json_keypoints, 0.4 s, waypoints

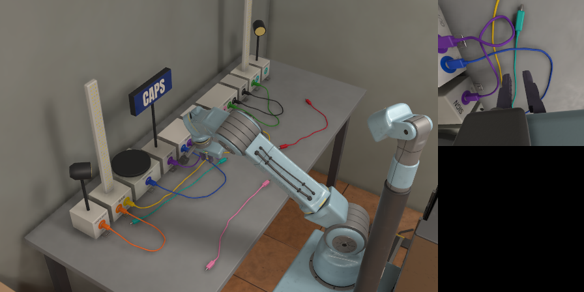R 627 -128 72, 3 -23 -97, -100 -9 -1, 19. Base. Camera -172 1022 1286, 42 -65 -64, -84 -55 1
{"arm": {"points": [623.8, -99.6, 188.4, 646.5, -125.9, 72.0, 608.0, -129.4, 71.7]}, "base": [0.0, 0.0, 0.000]}

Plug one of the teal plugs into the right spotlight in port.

{"arm": {"points": [622.9, -161.5, 177.4, 636.9, -193.3, 60.9, 598.9, -186.3, 60.8]}, "base": [0.0, -0.3, 0.000]}
